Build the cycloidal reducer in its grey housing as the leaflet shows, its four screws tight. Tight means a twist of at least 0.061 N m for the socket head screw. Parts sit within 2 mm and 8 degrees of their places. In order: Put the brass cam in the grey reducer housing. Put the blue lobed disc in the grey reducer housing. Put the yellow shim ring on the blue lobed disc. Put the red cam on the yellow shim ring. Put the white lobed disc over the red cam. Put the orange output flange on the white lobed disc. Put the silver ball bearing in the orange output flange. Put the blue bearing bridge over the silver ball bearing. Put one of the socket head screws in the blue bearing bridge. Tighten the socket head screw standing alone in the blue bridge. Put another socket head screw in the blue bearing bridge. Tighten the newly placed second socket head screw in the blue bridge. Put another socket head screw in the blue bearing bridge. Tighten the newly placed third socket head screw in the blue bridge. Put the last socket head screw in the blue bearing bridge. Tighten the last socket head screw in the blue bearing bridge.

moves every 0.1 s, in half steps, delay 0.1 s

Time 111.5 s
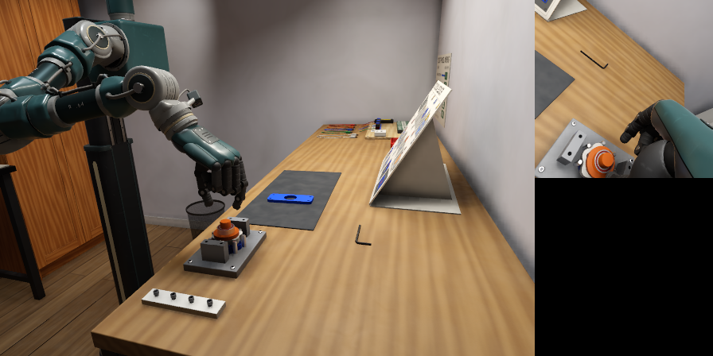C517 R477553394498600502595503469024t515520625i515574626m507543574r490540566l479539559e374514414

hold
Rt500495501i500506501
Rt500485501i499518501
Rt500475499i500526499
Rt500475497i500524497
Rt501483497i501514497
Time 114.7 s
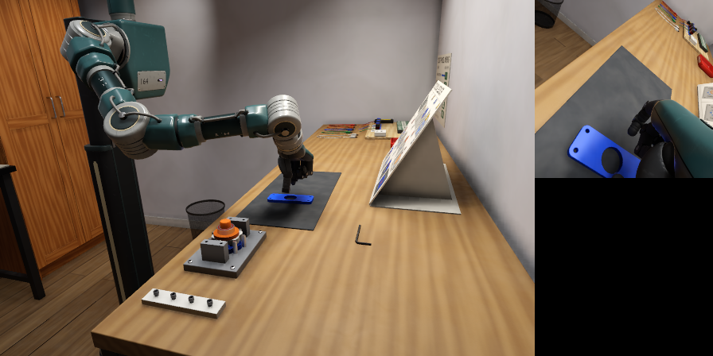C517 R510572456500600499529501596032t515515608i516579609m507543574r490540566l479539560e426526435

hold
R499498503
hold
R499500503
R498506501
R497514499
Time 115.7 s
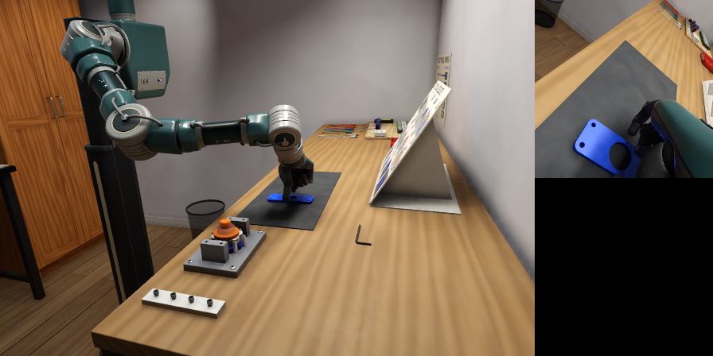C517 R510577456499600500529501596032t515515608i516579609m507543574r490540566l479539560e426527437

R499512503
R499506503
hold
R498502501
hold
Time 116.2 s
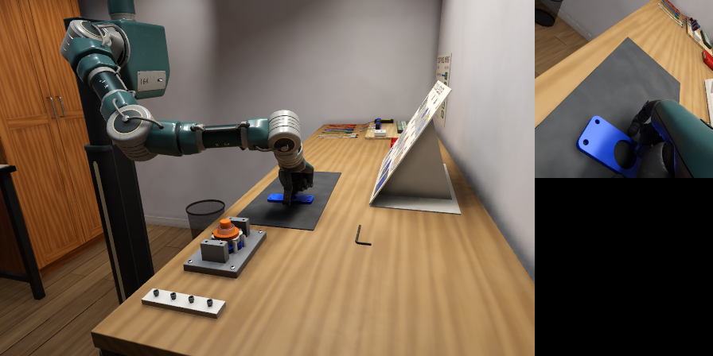C517 R510579456500600500529500596032t515515608i516579609m507543574r490540566l479539560e426527437

hold
Rt501503499i501497499
Rt501505499i501495499
hold
Rt500505499i500495500
Rt500501500i500495500
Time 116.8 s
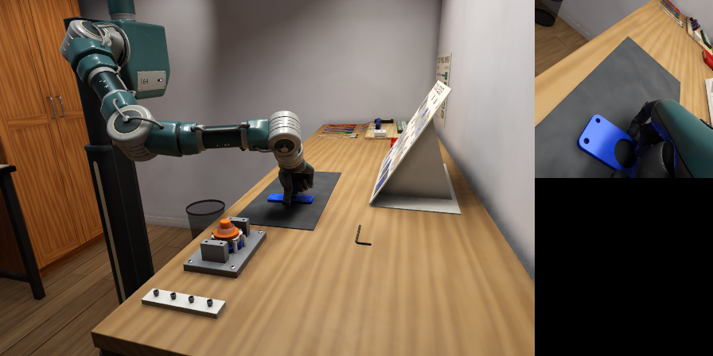C517 R510580456499600500529500596026t516519607i516575608m507543574r490540566l479539560e426527437

Ri500499500
R498502501t500503499i500496499m500500498r500500498l500500498
Rt501507498i501494498m500500497r500500497l501500497
Rm500500497r500500497
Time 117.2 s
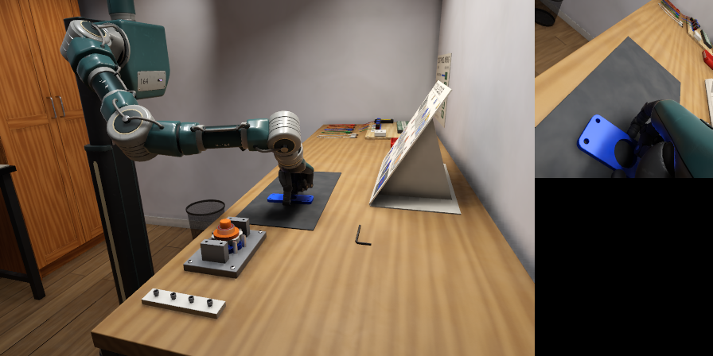C517 R510580456499600500529500596024t516520607i516574607m507543573r490540565l478539559e426527437

Rt501507498i501493498m500500497r500500497l501501497
Rm500500497r500500497
Rm500500497r500500497l500500498
Rm500500497r500500497l500500498
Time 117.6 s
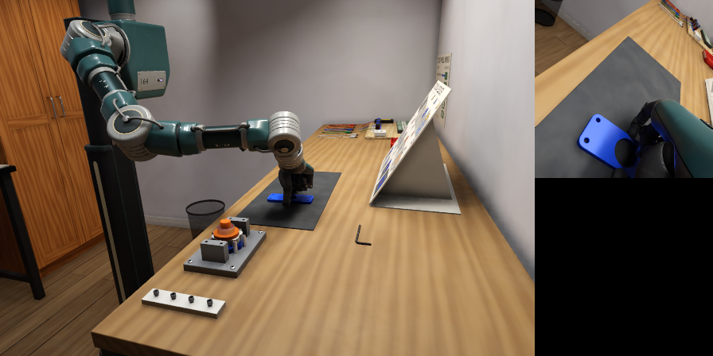C517 R510580456499600500529500596024t517520606i517574607m507544569r490540561l479540555e426527437

Rm500500497l500501498
R499502503m500500497r500501497l500501498
hold
Rm500501498l500501498
Rm500501498r499501499
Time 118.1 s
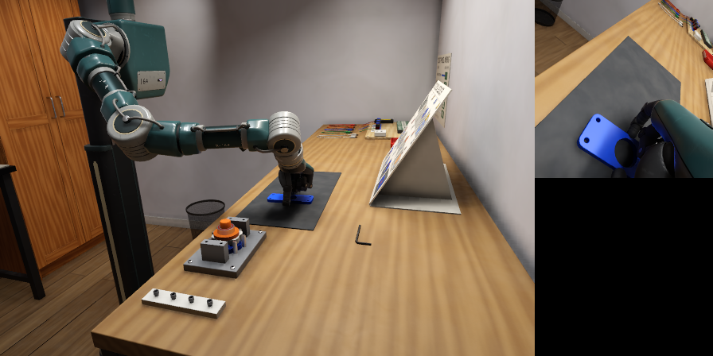C517 R510580456499600500529501596024t517520606i517574607m507544564r490541557l478541552e426527437

hold
hold
R499482503500502500500r500502499
R499460503500506500500
R498434501499520498500
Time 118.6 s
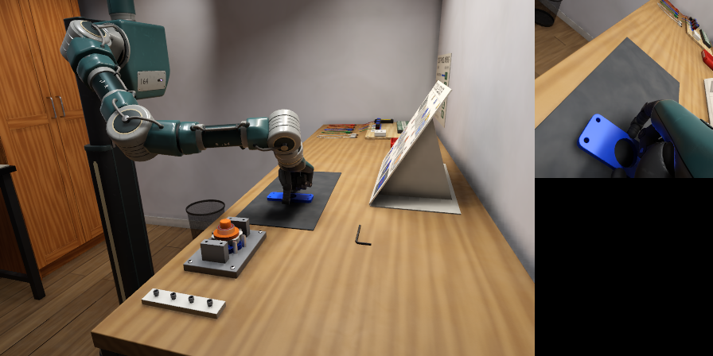C517 R510578456499600500530500595024t517520606i517574607m507545563r490543556l478541551e426527437

R495420498499536498500
R487418482500546500500
R476424461500552500500
R464448438500558500500
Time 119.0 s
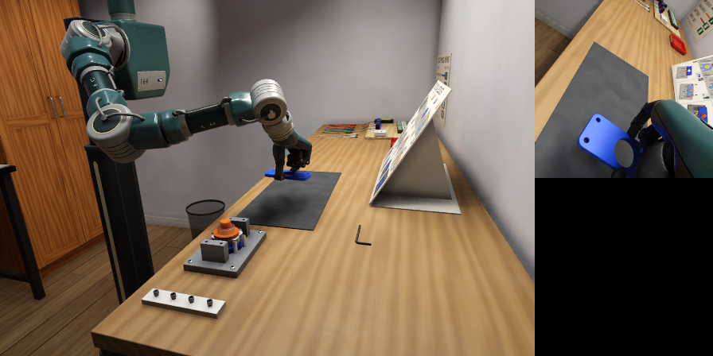C517 R508561452500600499555501583024t517520606i517574607m507545563r490543556l478541551e419526431

R456470421500560500500
R453488416500560500500
R453494416500560500500
R453498416500560500500
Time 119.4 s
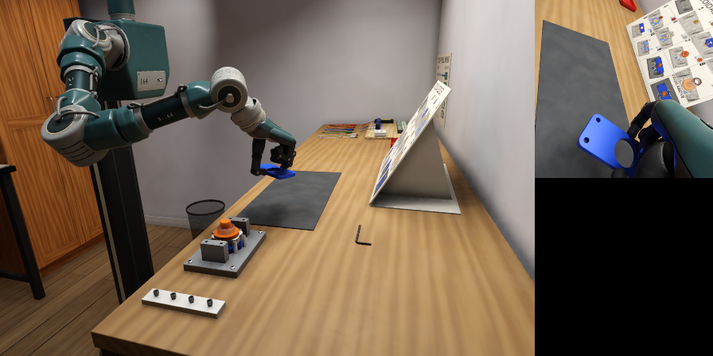C517 R499555435500600500586500551024t517520606i517574607m507545563r490543556l478541551e402524422

R453500416500560500500
R453500416500558500500
R452500414500558500500
R452500414500556500500
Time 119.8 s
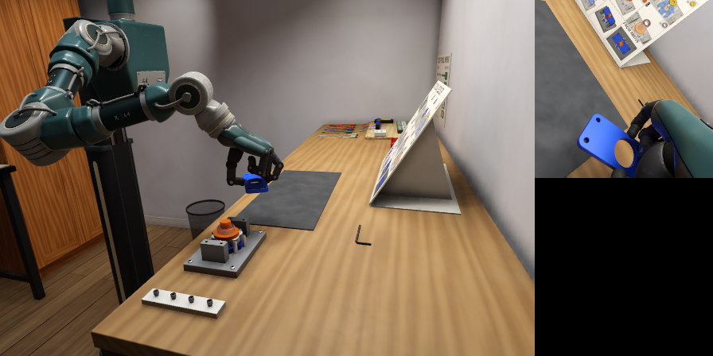C517 R489555416500600500600500509024t517520606i517574607m507545563r490543556l478541551e386522418

R453502416498552501500
R458506425498542501500
R464514438500530500500
R475522459500516500500
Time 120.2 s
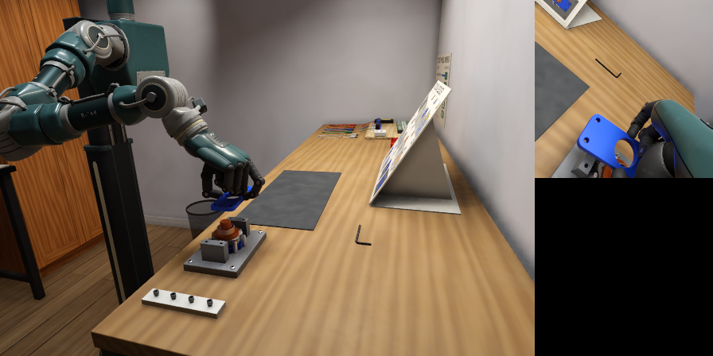C517 R479557398500600501596500474024t517520606i517574607m507545563r490543556l478541551e376518416

R487526478498506501500t499506499
R494520492
R498512501
hold
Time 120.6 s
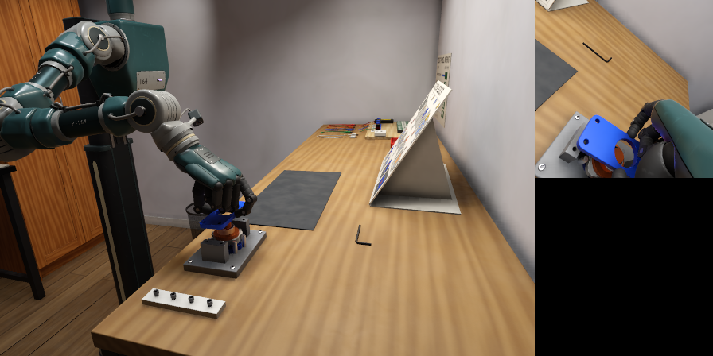C517 R477562393500600500595500469024t516520607i517573607m507545563r490543556l478541551e373518416

R499500503
hold
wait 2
R499500503501500502500
R497504504504502503500
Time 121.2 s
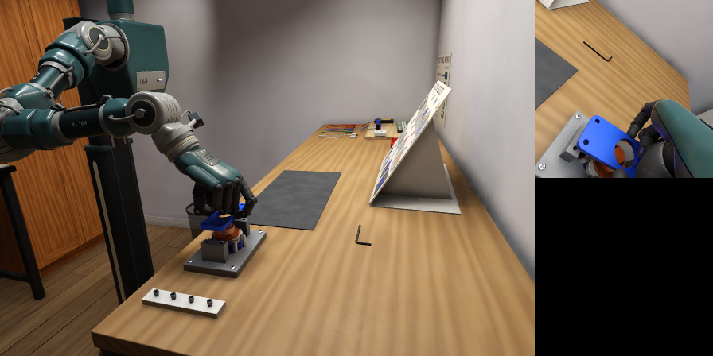C517 R477562393500600500595500469024t516520607i517573607m507545563r490543556l478541551e373519416

R498508505505504502500
R497510504
R499510503
R498508501500500500500
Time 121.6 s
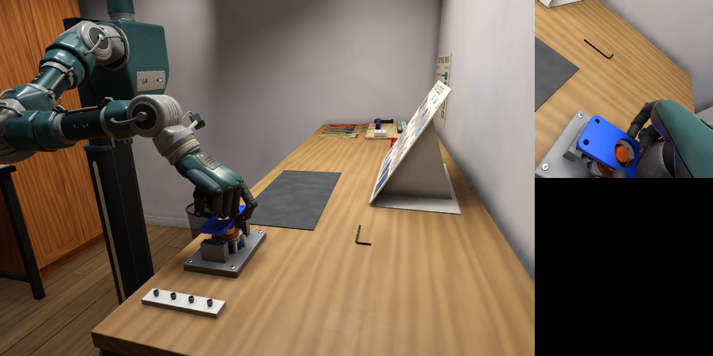C517 R477564394499600503594502467024t516520607i517573607m507545563r490543556l478541551e373519416

R499508503
R499508503
hold
R499504503
